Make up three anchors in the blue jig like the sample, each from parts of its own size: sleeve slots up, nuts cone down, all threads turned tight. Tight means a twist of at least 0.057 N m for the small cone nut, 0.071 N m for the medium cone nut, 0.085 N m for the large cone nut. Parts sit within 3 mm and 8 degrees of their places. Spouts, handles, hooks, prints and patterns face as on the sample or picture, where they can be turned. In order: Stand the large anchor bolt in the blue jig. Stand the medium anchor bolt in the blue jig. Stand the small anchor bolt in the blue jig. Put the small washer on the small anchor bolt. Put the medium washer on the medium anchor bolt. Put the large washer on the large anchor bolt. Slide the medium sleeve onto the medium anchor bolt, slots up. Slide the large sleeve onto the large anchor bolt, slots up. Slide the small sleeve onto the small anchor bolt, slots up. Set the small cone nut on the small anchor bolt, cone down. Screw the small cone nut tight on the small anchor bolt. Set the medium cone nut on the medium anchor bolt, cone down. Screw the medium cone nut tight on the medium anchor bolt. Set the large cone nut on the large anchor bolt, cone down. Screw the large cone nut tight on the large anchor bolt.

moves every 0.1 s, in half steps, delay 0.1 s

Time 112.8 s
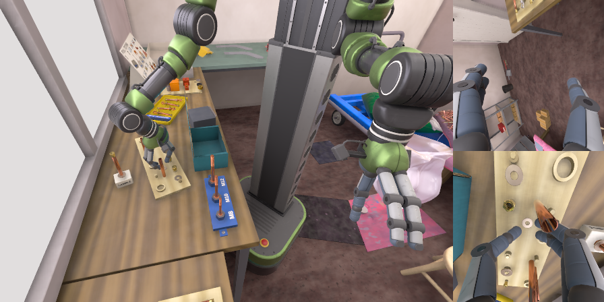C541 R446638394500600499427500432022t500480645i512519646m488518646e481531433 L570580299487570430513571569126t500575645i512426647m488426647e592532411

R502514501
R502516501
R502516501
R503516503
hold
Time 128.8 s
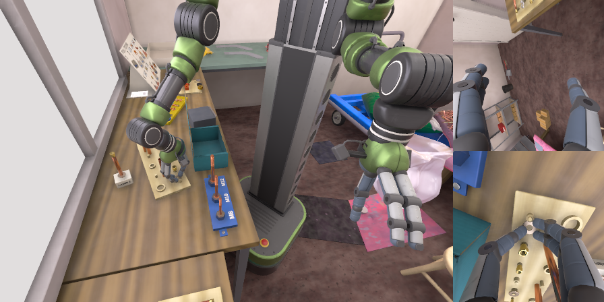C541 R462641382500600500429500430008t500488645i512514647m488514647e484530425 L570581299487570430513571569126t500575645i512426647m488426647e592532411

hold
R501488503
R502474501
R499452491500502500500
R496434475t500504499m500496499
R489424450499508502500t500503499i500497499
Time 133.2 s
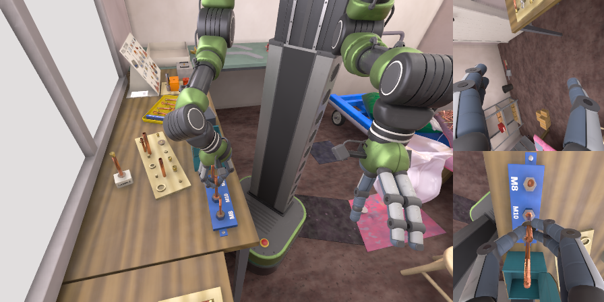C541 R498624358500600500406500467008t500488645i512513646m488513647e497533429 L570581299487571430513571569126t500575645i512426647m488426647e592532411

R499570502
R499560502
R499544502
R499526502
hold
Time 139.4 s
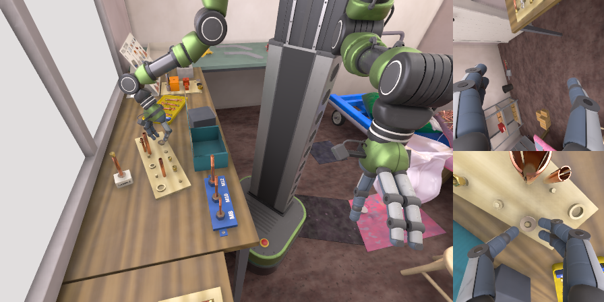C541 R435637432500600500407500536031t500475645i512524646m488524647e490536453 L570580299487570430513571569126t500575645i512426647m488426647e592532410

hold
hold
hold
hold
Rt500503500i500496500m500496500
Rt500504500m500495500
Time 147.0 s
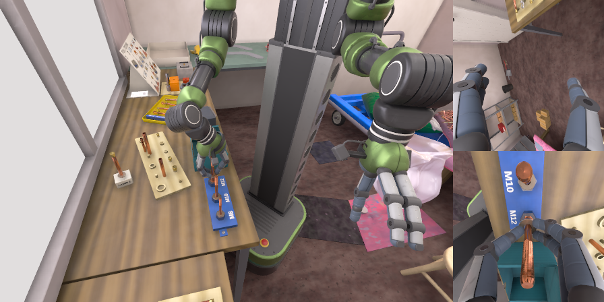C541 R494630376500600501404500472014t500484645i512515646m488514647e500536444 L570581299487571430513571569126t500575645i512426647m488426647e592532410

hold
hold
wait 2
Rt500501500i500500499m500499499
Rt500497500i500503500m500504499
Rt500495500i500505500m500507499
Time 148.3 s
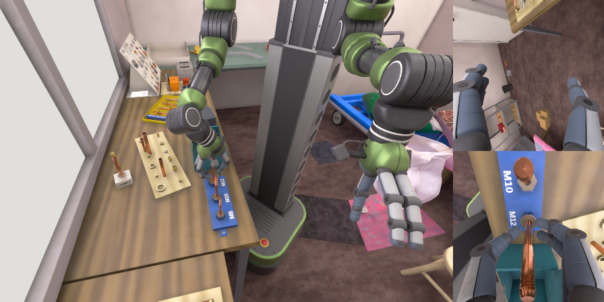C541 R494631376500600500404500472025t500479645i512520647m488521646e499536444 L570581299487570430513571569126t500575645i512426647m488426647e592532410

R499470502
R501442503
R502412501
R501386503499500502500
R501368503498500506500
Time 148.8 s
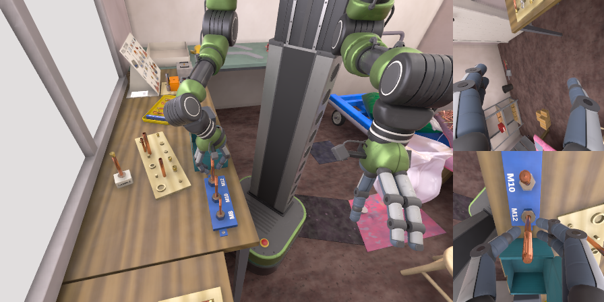C541 R494619375500600500404500472025t500479645i512520647m488521646e501536449 L570581299487571430513571569126t500575645i512426647m488426647e592532410

R501360503496500513500
R499362502495500522500
R485386499494504523500
R465416492493508521500
R432456488496516511500
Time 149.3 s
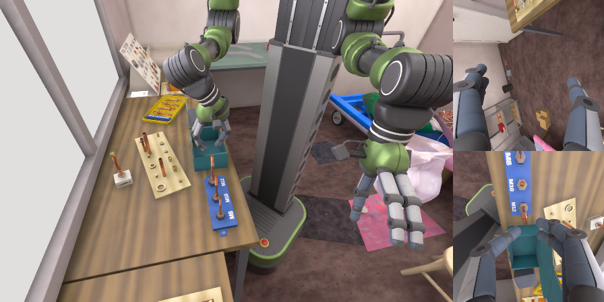C541 R492596375489599497404488474025t500479645i512520647m488521646e503536456 L570580299487570430513571569126t500575645i512426647m488426647e592532410

R401490486497522501500
R379514502498526499500
R369526526496528499500
R367530546498528493500
R369534558498528487500
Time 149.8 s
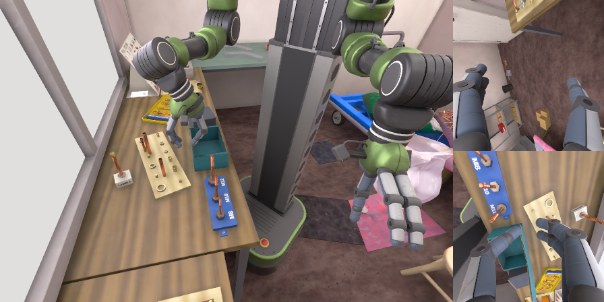C541 R471597376488599497401488490025t500479645i512520647m488521646e501536452 L569581299487571430513571569126t500575645i512426647m488426647e592532410

R379548559498526487500
R392564553497524491500
R419582541497518497500
R444590530498512499500
R469580517
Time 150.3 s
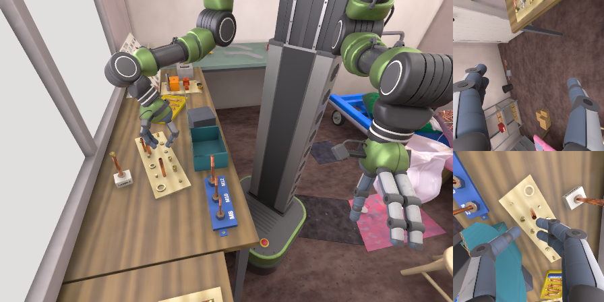C541 R451609385495600496400495504025t500479645i512520647m488521646e496536448 L569580299487570430513571569126t500575645i512426647m488426647e592532410

R486562510
R496536505
R501518503
hold
hold
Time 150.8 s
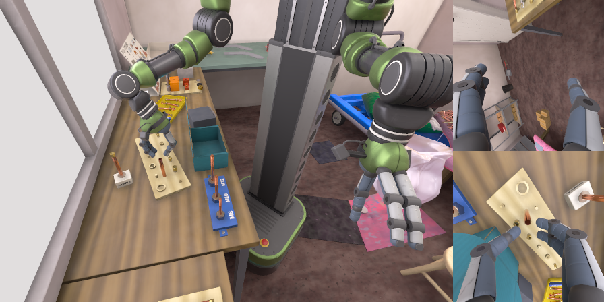C541 R449618386494600496400494506025t500479645i512520647m488521646e494536447 L570580299487570430513571569126t500575645i512426647m488426647e592532411

hold
R501506503
R501514503502500501500
R501528503
R502538501
R502538501
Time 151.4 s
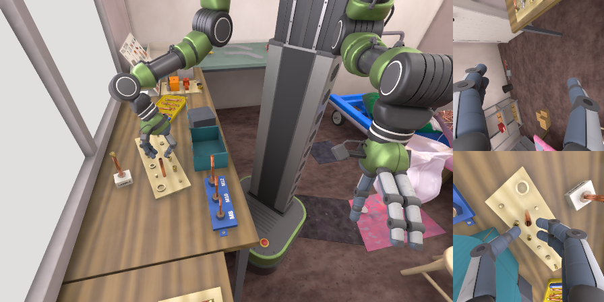C541 R450620386494600497400494505025t500479645i512520647m488521646e493535446 L570580299487570430513571569126t500575645i512426647m488426647e592532411

R502532501
R501520503
R501510503
hold
hold
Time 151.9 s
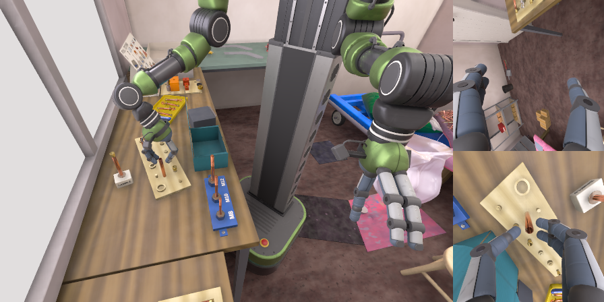C541 R449625386494600497400494505025t500479645i512520647m488521646e492535445 L570580299487570430513571569126t500575645i512426647m488426647e592532411

hold
Rt500503501i500494498
hold
hold
Rt500504500i500495499
Rt500505500i500496500
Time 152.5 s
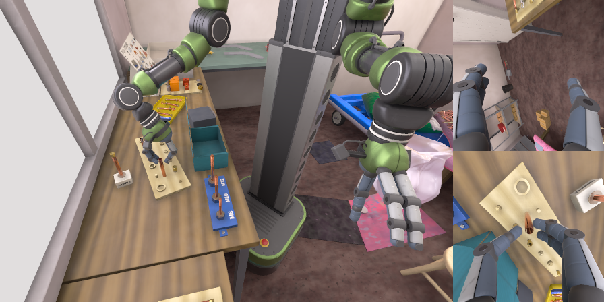C541 R449625386494600497400494505019t500482646i512515645m488521646e492535445 L570580299487570430513571569126t500575645i512426647m488426647e592532411

Rt500505500i500496500
Rt500505499i500496499
Rt500504499i500495499
Rt500505499i500495498
Rt500506499i500495498
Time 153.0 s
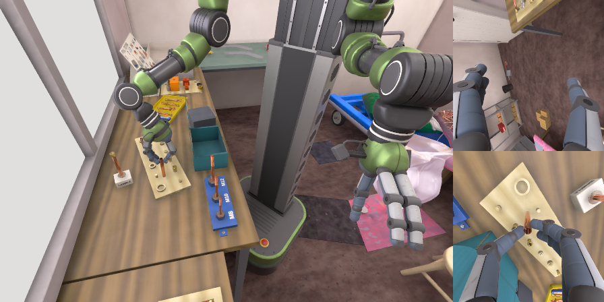C541 R449625386494600497400494505012t500487646i512511645m488521646e492535445 L570580299487570430513571569126t500575645i512426647m488426647e592532411

hold
Rt500507498
Rt500507497
Rt500507497
R502498501
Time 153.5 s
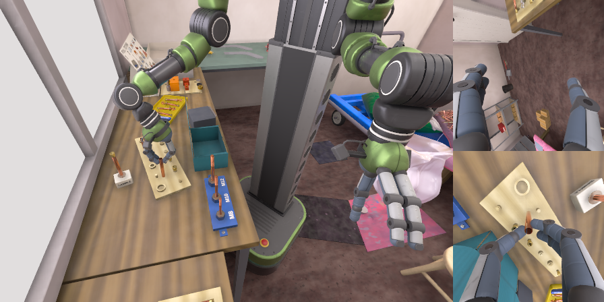C541 R450625386494600497400494505010t500490646i512512645m488521646e492535445 L570580299487570430513571569126t500575645i512426647m488426647e592532411

R502486501
R502470501
R507442498
R517416493
R538398481500502500500
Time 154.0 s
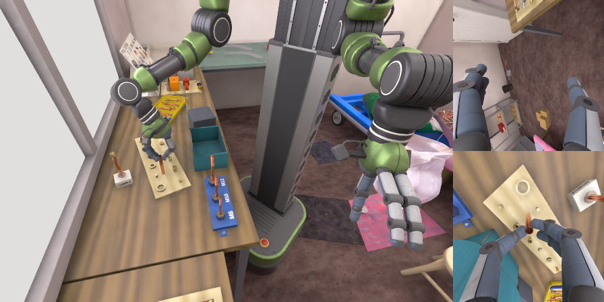C541 R450619386494600497400494506010t500490645i512512645m488521646e494536447 L569580299487570430513571569126t500575645i512426647m488426647e592532411

R563394470501502498500
R589406456
R606422447
R618436438501502496500
R622444437
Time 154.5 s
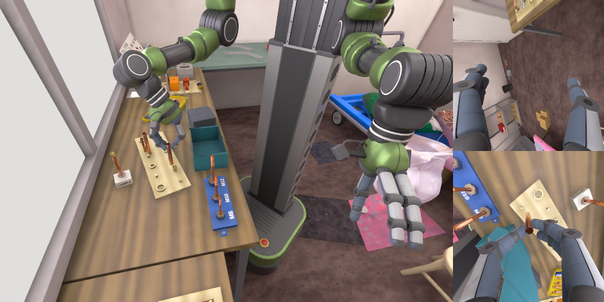C541 R466601377494600498400494507010t500490645i512512645m488521646e500536451 L570580299487570430513571569126t500575645i512426647m488426647e592532410

R625448436501502496500
R625450436
R622452437499502496500
R616456442
R596476452499502496500
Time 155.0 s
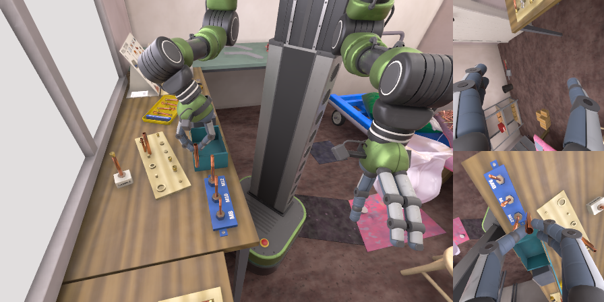C541 R489592365496600499400496508010t500490645i512512645m488521646e501536449 L570580299487570430513571569126t500575645i512426647m488426647e592532410

R575498464
R547520478
R525528487
R509524497
hold
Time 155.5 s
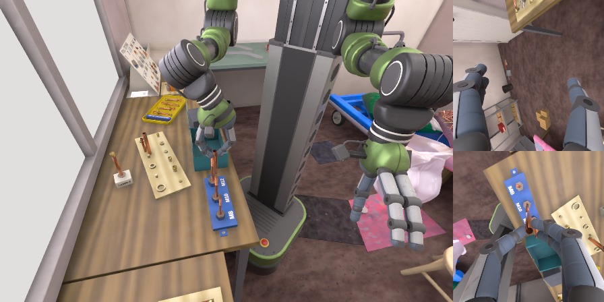C541 R499594360497600499400497508009t500490645i512512645m488521646e501536446 L570581299487571430513571569126t500575645i512426647m488426647e592532410

R501506503
hold
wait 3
R500500500
hold
R500500500
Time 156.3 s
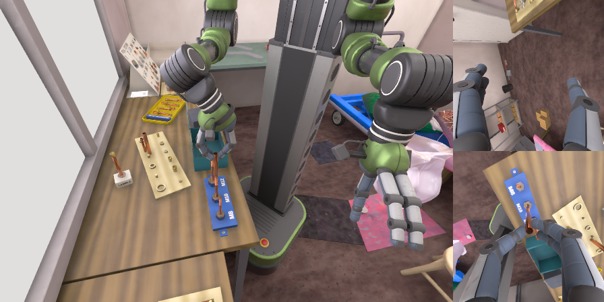C541 R499595359497600499400497508009t500490645i512512645m488521646e501536446 L570581299487571430513571569126t500575645i512426647m488426647e592532410

R500502500
R500506500
R500510500
R501514503
R501514503
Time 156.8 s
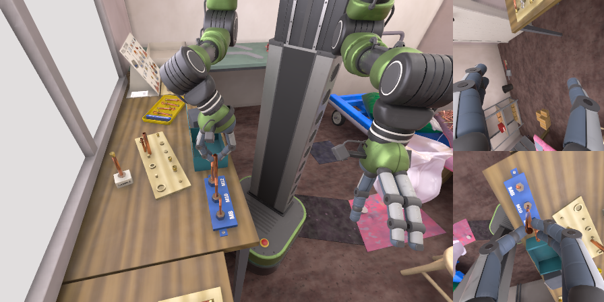C541 R499597359497600499400497508009t500490645i512512645m488521646e501536446 L570581299487571430513571569126t500575645i512426647m488426647e592532410

hold
hold
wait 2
R501508503
R501520503
R501538504
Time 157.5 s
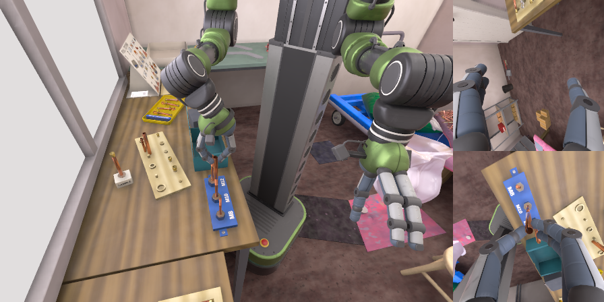C541 R499599359497600499400497508009t500490645i512512645m488521646e501536446 L570581299487571430513571569126t500575645i512426647m488426647e592532410

R501552504
R501564504
R501570504
R501572503
R501568503
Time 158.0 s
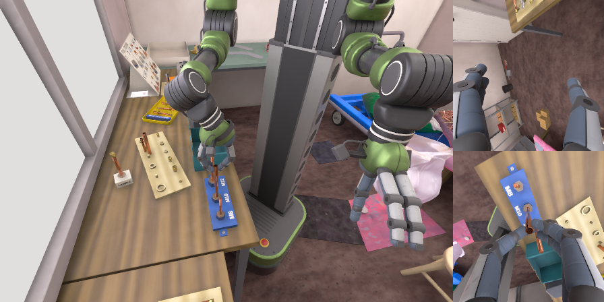C541 R499610360497600499400497508009t500490645i512512645m488521646e500536444 L570581299487571430513571569126t500575645i512426647m488426647e592532410

R501558504
R503544505
R501528504
hold
hold
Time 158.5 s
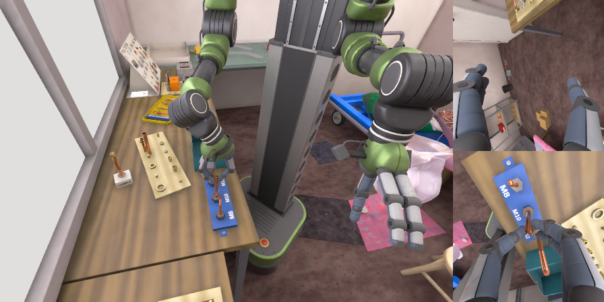C541 R499619360497600499400497508009t500490645i512512645m488521646e500535442 L570581299487571430513571569126t500575645i512426647m488426647e592532410

hold
hold
Rt500499500i500495498
Rt500499500i500498499
Ri500501500m500501500
Rt500499499i500503500m500503500
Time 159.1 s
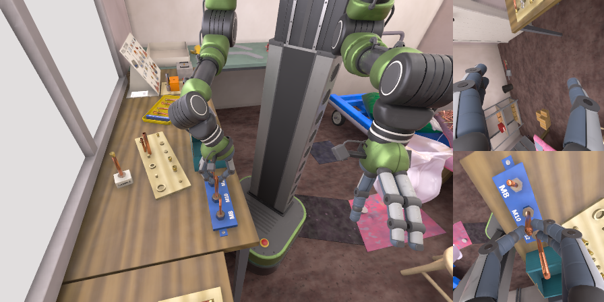C541 R499620360497600499400497508011t500488646i512512645m488521646e500535442 L570581299487571430513571569126t500575645i512426647m488426647e592532410

Rt500498499i500504500
Rt500498500m500501500
Rt500497500m500497500
Rt500495500i500500501m500495500
R502496501t500495500i500501501m500495500
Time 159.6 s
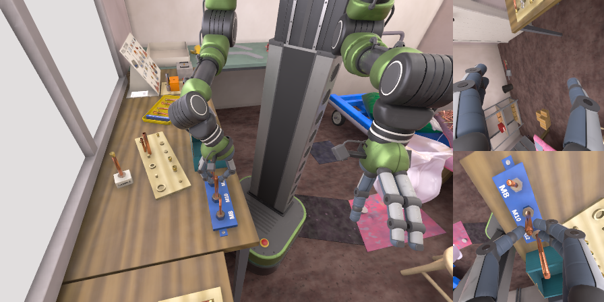C541 R499620360497600499400497508016t500486645i512516645m488522647e500535442 L570581299487571430513571569126t500575645i512426647m488426647e592532410

R502486501
R501470503i500501501
R499446502
R493428502
R473432499500504500500
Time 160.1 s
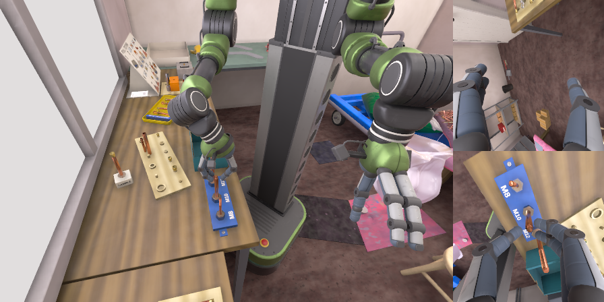C541 R499615360497600499400497508019t500481645i512517646m488518646e500536444 L570581299487571430513571569126t500575645i512426647m488426647e592532410

R446448497500510500500
R415470503500516500500
R389484516500520500500
R381496547499524502500
R384500575499524502500
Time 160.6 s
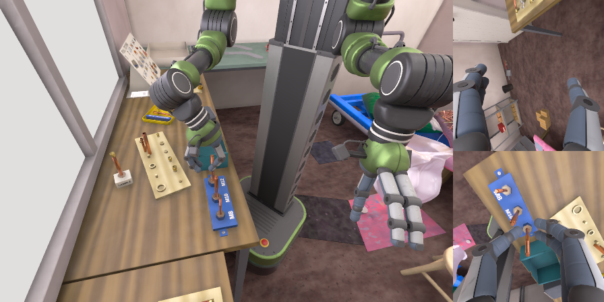C541 R486607360498600499401498516019t500481645i512517646m488518646e498536444 L570581299487571430513571569126t500575645i512426647m488426647e592532410

R391502599501526503500
R394500608501526503500
R398502611501526503500
R398502611501524504500
R398502611501524504500
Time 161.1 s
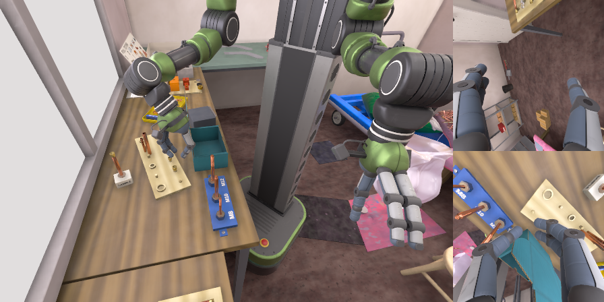C541 R464607378497600499406497533019t500481645i512517646m488518646e501536453 L570580300487570430513571569126t500575645i512426647m488426647e592532411

R396502611501524504500
R396502611501526503500
R398502611501526503500
R398502611501526503500
R400504610501524503500
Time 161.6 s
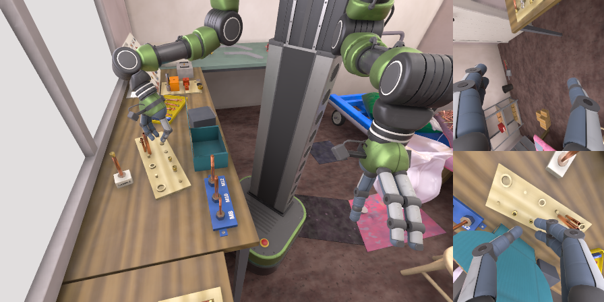C541 R444608399495600499412496548019t500481645i512517646m488518646e502536455 L570580299487570430513571569126t500575645i512426647m488426647e592532410

R411510597501520503500
R427520579501516503500
R451528553503512503500
R473534531
R489526515
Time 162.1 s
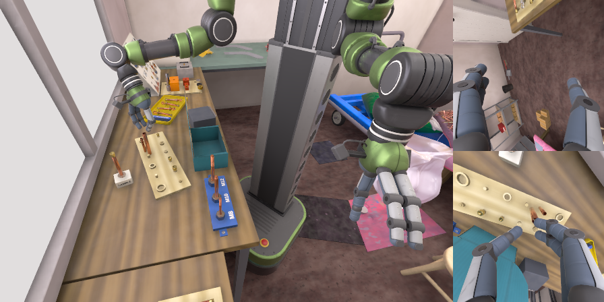C541 R429611415494600500419495558019t500481645i512517646m488518646e497536453 L569580299487570430513571569126t500575645i512426647m488426647e592532410

hold
hold
hold
hold
R504506501
R504512501
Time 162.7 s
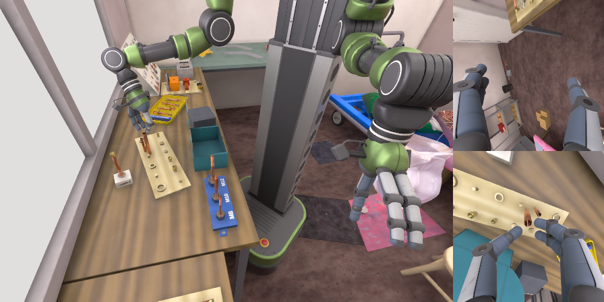C541 R428614416494600501419494559019t500481645i512517646m488518646e497536453 L569580299487570430513571569126t500575645i512426647m488426647e592532410

R504526501497500501500
R504536501
R503536503
R501530503
R502518501
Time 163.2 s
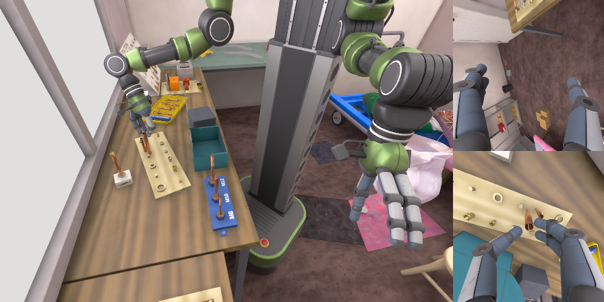C541 R429619416493600500419494559019t500481645i512517646m488518646e496536453 L569580299487570430513571569126t500575645i512426647m488426647e592532410

hold
hold
R502500501
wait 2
Rt500504501i500495499
hold
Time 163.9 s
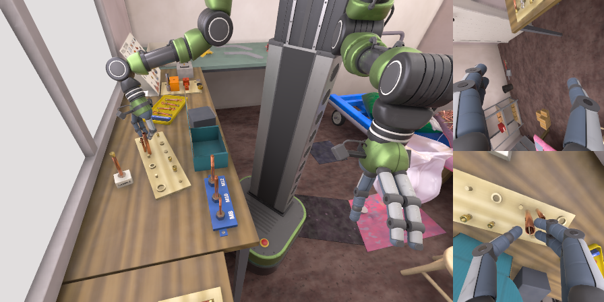C541 R429621416493600500420494559019t500481645i512517646m488518646e495536453 L569580299487570430513571569126t500575645i512426647m488426647e592532410

Rt500504500i500495499
Rt500504499i500495499
Ri500495499
Rt500505499i500495499
Rt500506499
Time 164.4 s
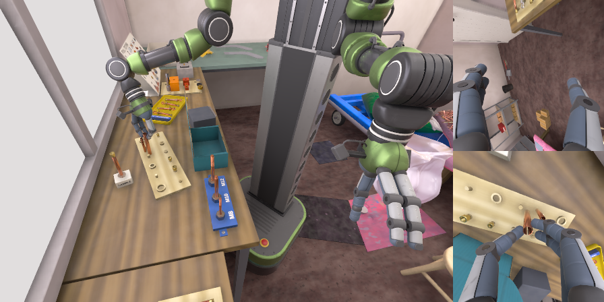C541 R429621416493600500420494559013t500485646i512512646m488518646e495536453 L569580299487570430513571569126t500575645i512426647m488426647e592532410

hold
Rt500506498i500495498
Rt500506498
hold
hold
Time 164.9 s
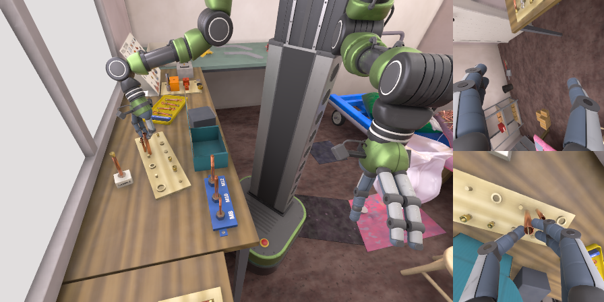C541 R429621416493600500420494559011t500488646i512513646m488518646e495536453 L569580299487570430513571569126t500575645i512426647m488426647e592532410

R501486503
R502470501
R506442496
R515416488
R535402470
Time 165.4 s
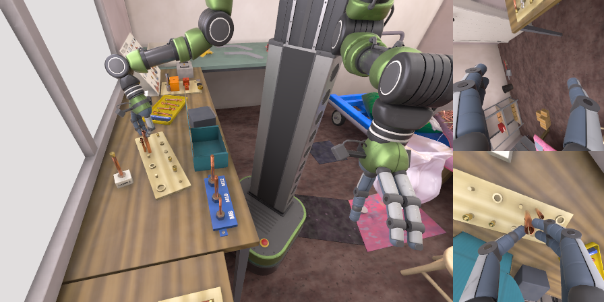C541 R429616416493600500420494559010t500488646i512514646m488518646e498536454 L569580299487570430513571569126t500575645i512426647m488426647e592532410

R556398451500502500500
R578414431
R591430416
R602446410500502500500
R604454404
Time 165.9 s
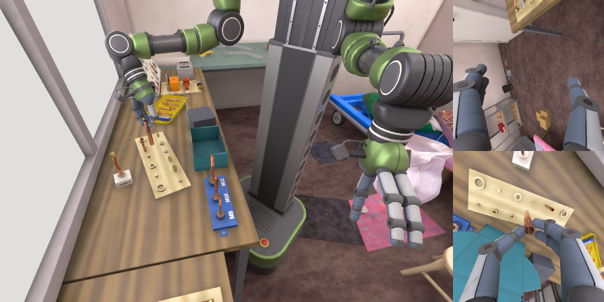C541 R440599405493600501420494560010t500488646i512514646m488518646e506536457 L570580299487570430513571569126t500575645i512426647m488426647e592532410

R606460403498504499500
R606460403
R609460401498504499500
R607460401
R607460401
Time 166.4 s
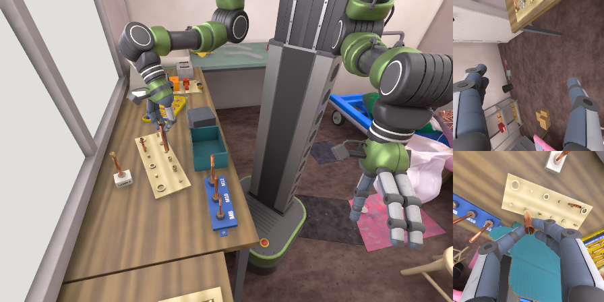C541 R461591386492600501421493561010t500488646i512514646m488518646e507536461 L570580299487570430513571569126t500575645i512426647m488426647e592532410

R606460403498502499500
R609460418
R610460442498504499500
R609462483
R605464520
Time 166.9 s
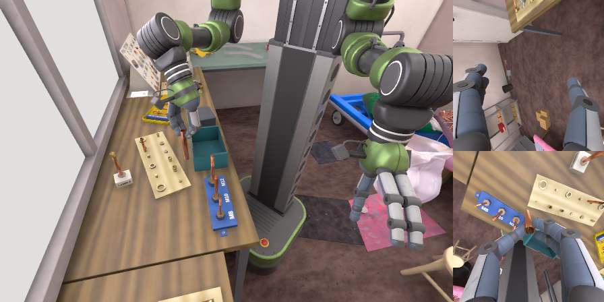C541 R481584370492600501422493563010t500488646i512514646m488518646e505536460 L570581299487571430513571569126t500575645i512426647m488426647e592532410

R587484544
R567504545
R541522535
R521530520
R509526509
